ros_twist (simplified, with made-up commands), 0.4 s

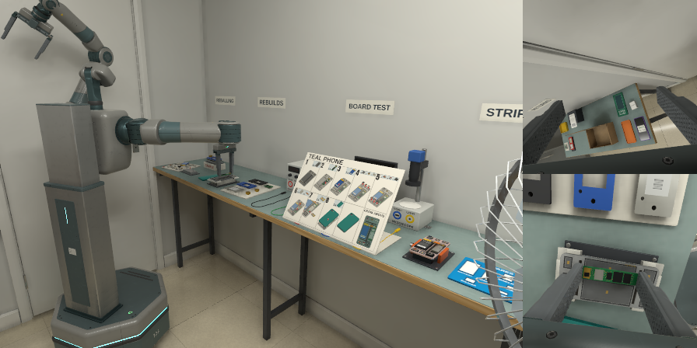R 439 -487 889, 0 1 -100, -90 43 0, 75. L -23 334 1539, -19 64 -75, 64 -49 -59, 128. Base. Camera -1104 -1291 1345, 90 34 -26, 36 -93 0

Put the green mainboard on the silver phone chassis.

right_twist: {linear: {x: -0.001, y: 0.002, z: -0.004}, angular: {x: 0.00, y: 0.00, z: 0.00}}
right_gripper: {position: 0.073}
left_twist: {linear: {x: 0.001, y: 0.000, z: 0.000}, angular: {x: 0.00, y: 0.00, z: 0.00}}
left_gripper: {position: 0.128}
cmd_vel: {linear: {x: 0.000, y: 0.000}, angular: {z: 0.000}}
